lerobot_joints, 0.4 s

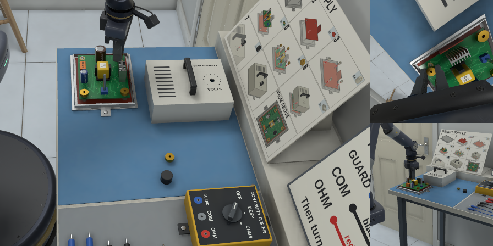R joints -13 32 93 0 55 -168, 475 99 46, 0 0 -100, 1 -100 0, 20. Torso joints 460. Base. Camera 654 -847 886, 1 67 -74, 98 12 13
{"j1.pos": -13.2, "j2.pos": 32.2, "j3.pos": 93.0, "j4.pos": 0.3, "j5.pos": 54.8, "j6.pos": -167.6, "grip.pos": 18, "t1.pos": 460.2, "forward.pos": 0.0, "left.pos": 0.0, "turn_left.pos": 0.0}

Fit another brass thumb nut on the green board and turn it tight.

{"j1.pos": -13.3, "j2.pos": 33.3, "j3.pos": 92.5, "j4.pos": -0.3, "j5.pos": 54.0, "j6.pos": -167.0, "grip.pos": 0, "t1.pos": 460.2, "forward.pos": 0.0, "left.pos": 0.0, "turn_left.pos": 0.0}
